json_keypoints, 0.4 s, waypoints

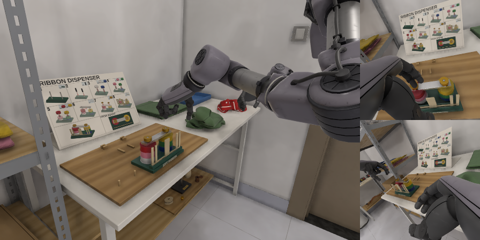R 271 -42 175, -30 81 -50, 94 34 0, 29, tips 15 25 125, 22 69 126, 5 69 125, -13 70 122, -33 70 109. L 395 347 204, 11 -29 -95, -94 -33 0, 60, tips 15 -9 124, 24 -84 125, 5 -84 125, -11 -40 66, -27 -38 59. Base. Camera 17 890 437, 52 -78 -35, -82 -57 3
{"right": {"points": [306.3, -140.0, 234.4, 247.6, -50.6, 174.5, 294.0, -33.7, 174.6], "thumb": [14.9, 24.8, 124.7], "index": [22.4, 69.1, 125.5], "middle": [5.0, 69.2, 125.1], "ring": [-12.8, 70.0, 121.8], "little": [-32.9, 70.2, 109.3]}, "left": {"points": [381.9, 381.9, 318.4, 357.2, 334.0, 204.0, 432.2, 360.5, 204.4], "thumb": [14.6, -9.5, 124.4], "index": [23.9, -84.0, 125.1], "middle": [5.0, -84.1, 125.2], "ring": [-11.3, -39.8, 66.1], "little": [-27.1, -37.7, 59.3]}, "base": [0.0, 0.0, 0.000]}

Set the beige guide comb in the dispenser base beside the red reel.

{"done": true}
